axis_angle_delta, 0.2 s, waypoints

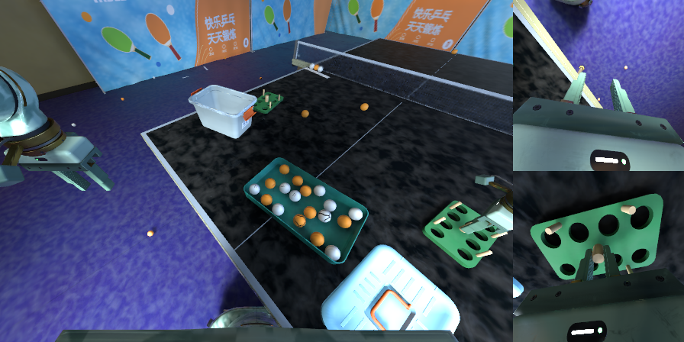R 375 -646 796, 0 0 -100, 51 -86 0, 19. L 398 367 983, 0 0 -100, 0 100 0, 46. Base. Head 0 50. Camera 172 0 1300, 64 0 -77, 0 -100 0

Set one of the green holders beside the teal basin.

right position: 0.0 0.0 1.5; rotation: -0.41 -0.62 0.67 0.1; gripper: 0.0
left position: 0.1 0.1 0.0; rotation: 0.52 -0.76 -0.39 0.1
base: 0.0 -0.1 0.0
